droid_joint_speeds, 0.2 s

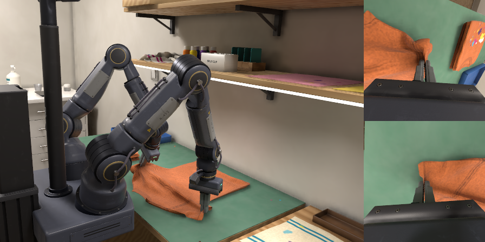R joints 4 37 -4 115 -37 30 -2, 408 -242 27, 0 0 -100, -46 89 0, 2. L joints -36 48 -10 113 -45 58 65, 373 142 79, 0 53 -85, 1 85 53, 3. Torso joints 521. Base. Camera -308 -1040 615, 58 78 -24, 80 -59 4

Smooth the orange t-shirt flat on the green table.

[0.00, 0.00, 0.00, 0.00, 0.00, 0.00, 0.00, 1.00, -0.17, 0.06, -0.04, -0.08, 0.00, 0.26, 0.08, 0.99, 0.000, 0.000, 0.000, 0.00]
